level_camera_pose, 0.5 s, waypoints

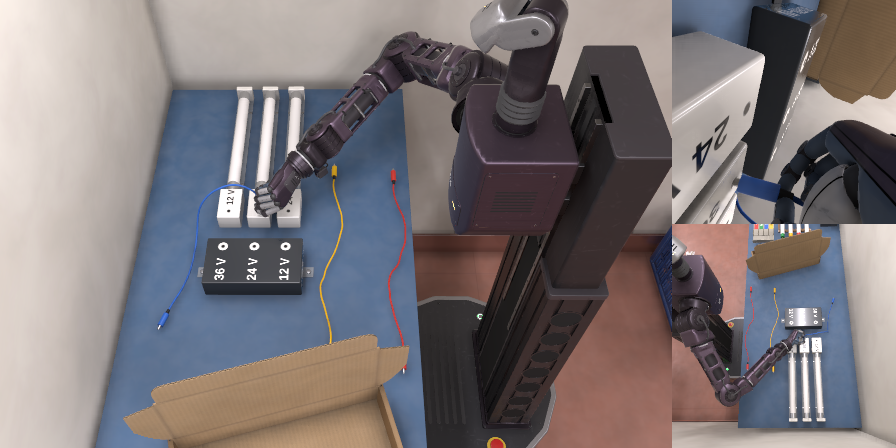R -192 1136 872, -91 42 -2, 1 -3 -100, 0, tips 12 32 89, 17 44 91, 5 36 56, -8 34 51, -18 33 46. Base. Camera 1211, -1 81 58, 100 1 0
R452784468409542498501497400000t500500500i500500500m500500500r500500500l500500500 B500500500

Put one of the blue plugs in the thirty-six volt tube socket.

R452788469410543499500498400000t503509496i501490494m500501497r500501497l500501498
